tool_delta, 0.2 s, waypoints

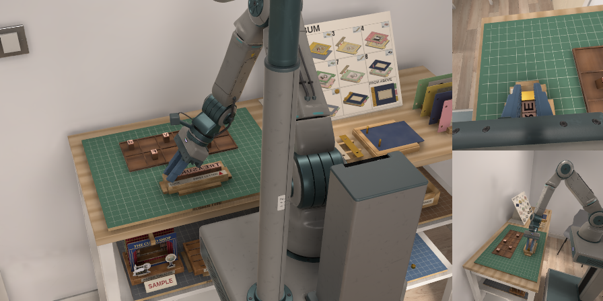R -153 1056 1308, -59 78 -22, -34 1 94, 19. Base. Camera 1932, 0 60 80, 100 1 0

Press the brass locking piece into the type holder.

R498500501500500500481 B500500500
